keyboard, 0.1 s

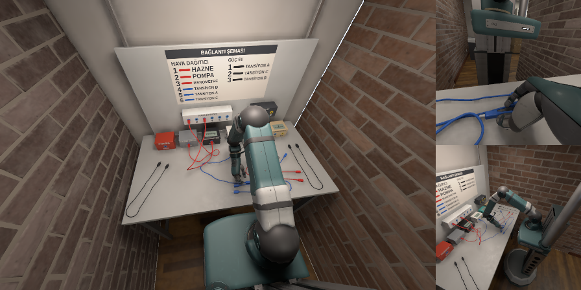R 148 777 392, 49 83 -27, -48 0 -88, 11, tips 16 28 124, 16 66 125, 6 43 74. Base. Head -7 50. Camera 811, 0 77 64, 100 0 0

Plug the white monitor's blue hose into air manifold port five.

> d1 f5 w3 e1 z3
